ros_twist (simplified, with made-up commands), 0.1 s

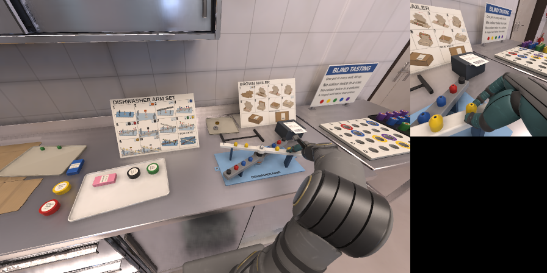R 438 -337 108, 59 24 -77, 40 -91 3, 5, tips 13 27 105, 13 53 106, 5 37 56. Base. Camera 24 141 564, 78 -16 -61, -20 -98 0

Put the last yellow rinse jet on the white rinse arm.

twist: {linear: {x: 0.000, y: 0.000, z: 0.000}, angular: {x: 0.00, y: 0.00, z: 0.00}}
gripper: {position: 0.005}
thumb: {thumb_x: 0.000, thumb_y: -0.019, thumb_z: 0.001}
index: {index_x: 0.000, index_y: 0.015, index_z: -0.006}
middle: {middle_x: 0.000, middle_y: 0.000, middle_z: 0.000}
cmd_vel: {linear: {x: 0.000, y: 0.000}, angular: {z: 0.00}}
